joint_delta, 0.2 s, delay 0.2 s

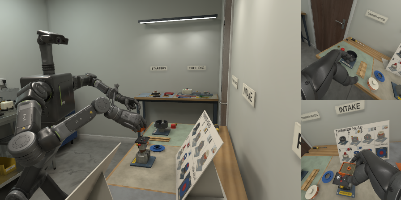R joints 32 57 -24 119 51 -60 81, 506 -229 1101, 28 66 -70, 92 -40 0, 27, tips 15 18 124, 15 75 125, 6 44 67, -10 41 59, -22 41 54. L joints 87 86 -110 130 12 -28 142, 442 260 1063, 41 -71 -57, -87 -50 0, 55, tips 15 -12 125, 24 -82 126, 7 -82 125, -10 -41 66, -21 -39 59. Torso joints 383. Base. Camera 571 -1173 1420, -1 98 -20, 100 0 -3

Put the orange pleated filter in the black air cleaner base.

R486506484458590569374485t500506499i501495499m500500501r500500500l501500500 L500500500500500500500501t500500500i500500500m500500500r500500500l500500500 B500500500
